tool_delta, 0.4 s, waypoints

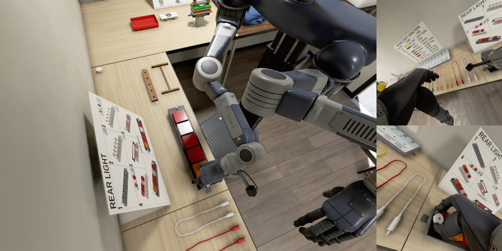R 108 743 164, 0 100 0, -97 0 -25, 18, tips 12 31 124, 25 61 125, 6 67 125, -10 42 56, -22 42 51. L 333 494 46, 0 100 0, 79 0 61, 96, tips 15 12 123, 21 -106 124, 4 -106 125, -13 -107 122, -28 -104 102. Base. Camera 792, 4 87 49, 100 -4 0

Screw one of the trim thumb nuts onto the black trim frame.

R497502499500500486504t500497500i500503500m500502500r501499500l500500500 L501500500500500500500 B500500500
